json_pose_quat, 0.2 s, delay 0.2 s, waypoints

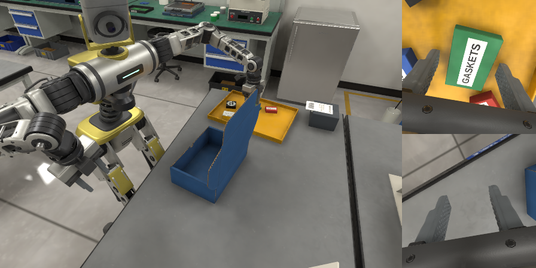R 279 -312 188, 0 28 -96, 0 96 28, 50. L 373 503 24, 11 -3 -99, 21 98 0, 72. Base. Camera 752 -517 702, -43 64 -64, 83 56 1
{"right": {"position": [0.279, -0.312, 0.188], "rotation": [0.002, 0.002, -0.990, -0.142], "gripper": 0.050}, "left": {"position": [0.373, 0.503, 0.024], "rotation": [0.055, 0.107, 0.993, -0.007], "gripper": 0.072}, "base": [0.000, 0.000, 0.000]}

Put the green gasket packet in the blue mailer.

{"right": {"position": [0.278, -0.313, 0.188], "rotation": [-0.004, 0.003, -0.990, -0.138]}, "left": {"position": [0.373, 0.503, 0.022], "rotation": [0.056, 0.107, 0.993, -0.006], "gripper": 0.040}}
